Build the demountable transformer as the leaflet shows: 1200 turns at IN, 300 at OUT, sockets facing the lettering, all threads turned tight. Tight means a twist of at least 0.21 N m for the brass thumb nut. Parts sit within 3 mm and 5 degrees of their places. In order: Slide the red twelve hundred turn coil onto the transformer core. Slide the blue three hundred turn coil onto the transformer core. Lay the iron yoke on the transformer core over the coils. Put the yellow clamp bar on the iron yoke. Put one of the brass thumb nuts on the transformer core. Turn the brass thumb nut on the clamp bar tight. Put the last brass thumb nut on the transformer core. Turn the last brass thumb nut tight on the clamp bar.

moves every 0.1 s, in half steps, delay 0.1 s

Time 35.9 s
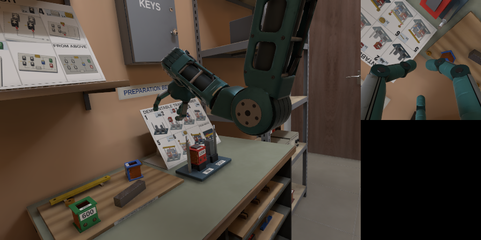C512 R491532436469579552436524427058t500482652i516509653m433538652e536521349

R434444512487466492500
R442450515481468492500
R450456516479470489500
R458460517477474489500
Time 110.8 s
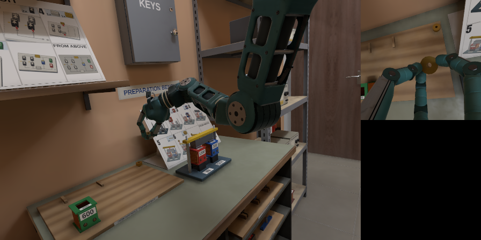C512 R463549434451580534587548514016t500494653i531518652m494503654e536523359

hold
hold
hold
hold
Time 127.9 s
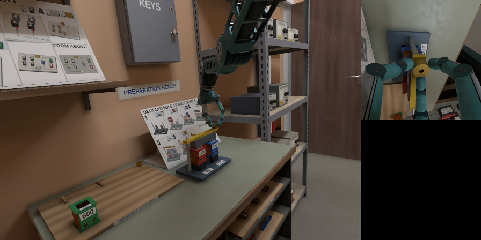C512 R532555470511596475539472412029t500477652i520511653m481511652e540486404

R498500498500380500500t500494500i506503499m495503500
R498500498500378500500t500496500m495503500
R499500496500378500500t500499500i502501500
R500500496500378502500
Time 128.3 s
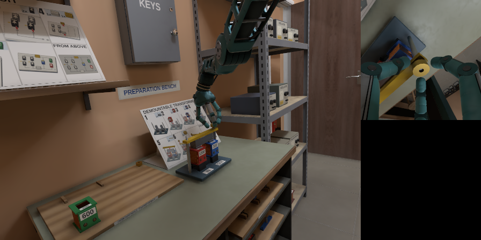C512 R531554470526596490590472466041t500470653i525514652m476514652e540485405

R503500494500376502500
R502498496500378500500
R502500496500378500500
R502500498498378500500
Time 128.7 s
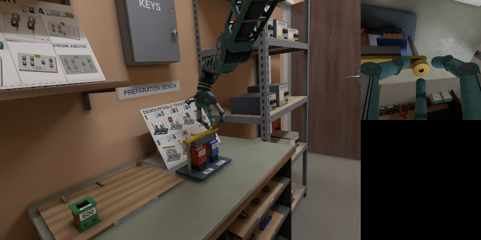C512 R532554470524596514583472548042t500471652i525515652m475515653e541485405

R504500499498378500500
R504500499500378498500
R504500499500378500500
R502500498500378500500
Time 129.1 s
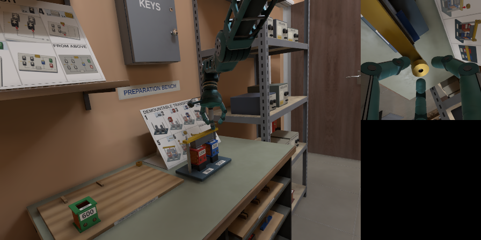C512 R532554470504596528515472595042t500471652i525514652m474515653e540483406

R502498500500378498500
R502500502500378498500
R501500504500376498500
R501500504500376500500
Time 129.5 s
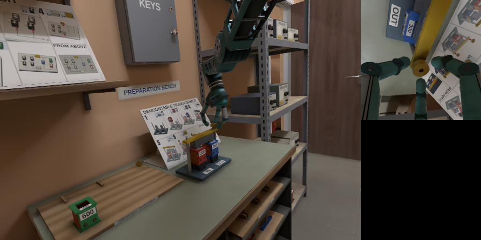C512 R532554470481596521436472572042t500471652i525514652m474515653e540483406

R500500502500378500500
R500500502500378498500
R498500504502378498500
R496500503502378500500
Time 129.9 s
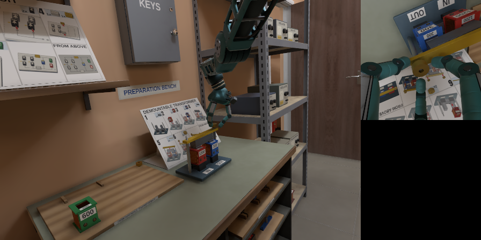C512 R532554470472596498404472495042t500471652i525514652m474515653e540484406

R496500503500378500500
R498500502500378500500
R498500504502378500500
R498502502502386500500
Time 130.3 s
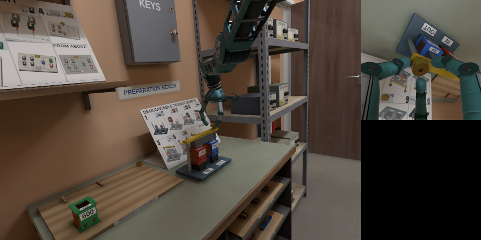C512 R532554470484596477444472422042t500471652i525514652m474515653e540484405

R500498502502428500500
R500498500502472500500
hold
hold
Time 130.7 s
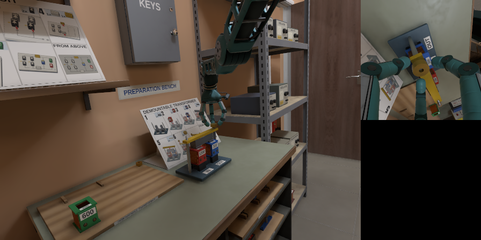C512 R532554470498596472492472404042t500471652i525514652m474515653e540486404

R500502500500504500500t500503500i498499500m503499500
Rt500505500i496498500m504497500
R500502500498506500500t500505500
R500500498500506500500t500505500i496498500m504497500
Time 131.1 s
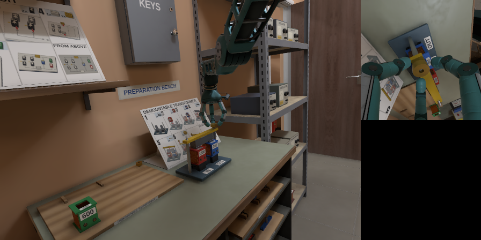C512 R532555470498596473491473404038t500473652i524514652m476514653e540486404

R502500498500508500500t500505500i496498500m504497500
R502502498500518500500t500505500i496498500m504497500
R502502498498556500500t500499500i496498500m505497500
R504502497498596500500t500499500i499499500m505497500
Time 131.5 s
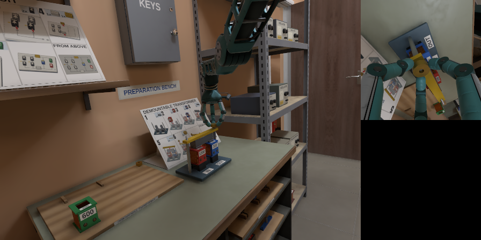C512 R532555471495596473484473405028t500478653i519511652m481511653e540486404

R505500495500618500500t500505498i496498498m503498498
R504498497500622498500t500510496i493496496m507496495
R502500496500624498500t500513495i488493494m512493493
R502498496500624500500
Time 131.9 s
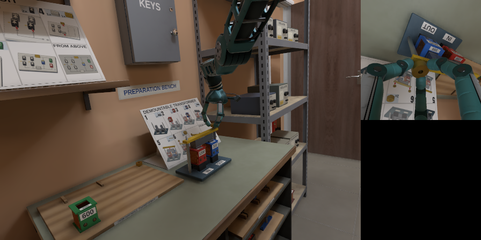C512 R532555470477596484423472443026t500478653i517510652m482510653e540485405

R500498496500622500500i490494495
R500498496498622500500m512493494
R499496496498622500500
R499498496500622500500
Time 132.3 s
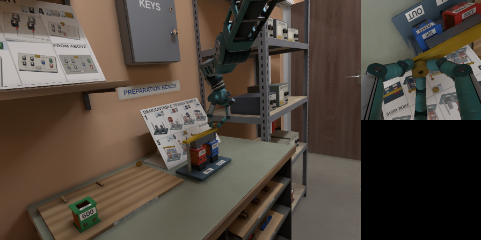C512 R532555470473596508407472525024t500479652i517510651m482510652e540484405

R499498496500622502500
R499496496500622502500
R496496498500624502500
R496498498500624502500
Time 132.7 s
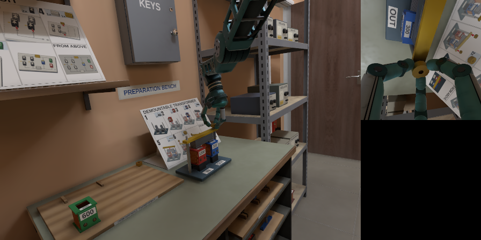C512 R532555470489596526461472588024t500479652i517510651m482510652e540483406

R496496500500622502500
R492498501501622504500
R485498506503622504500i485490494m506496497
R480498512503624504500i482490492m505497497
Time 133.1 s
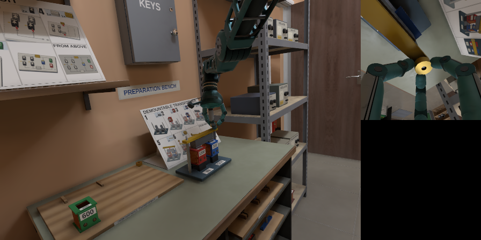C512 R534555469515596524543472586024t500478653i524514653m489506649e540483406

R474498517505624505500i481489492m502499499
R471498525507624505500
R479498524508624503500i484491493
R485498526508622501500
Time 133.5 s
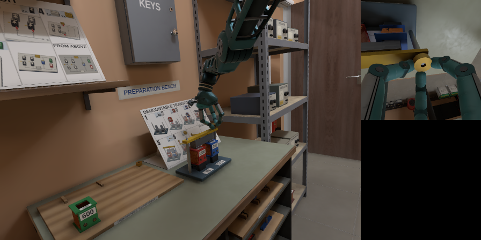C512 R533555467529596502594472521018t500482651i522513654m493504647e541484405

R492498529508622501500
R498498532508624499500
R504498531508624497500
R512498530508614497500
